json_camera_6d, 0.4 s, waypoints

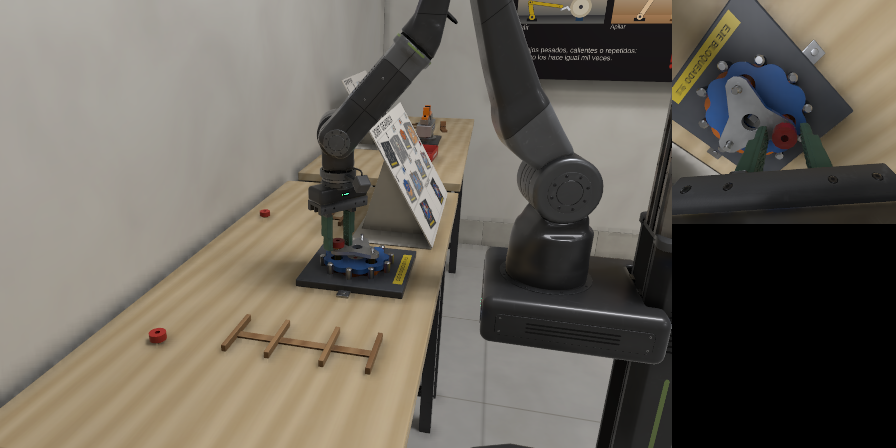R 4 35 1105, 0 93 36, -82 20 -53, 37. Base. Camera 494, 0 -94 -35
{"arm": {"position": [0.004, 0.035, 1.105], "rotation": [0.569, 0.294, -0.768, -0.822, 0.205, -0.531], "gripper": 0.037}, "base": [0.000, 0.000, 0.000]}

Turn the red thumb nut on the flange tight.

{"arm": {"position": [0.004, 0.035, 1.105], "rotation": [0.848, 0.188, -0.496, -0.530, 0.302, -0.792], "gripper": 0.022}, "base": [0.000, 0.000, 0.000]}
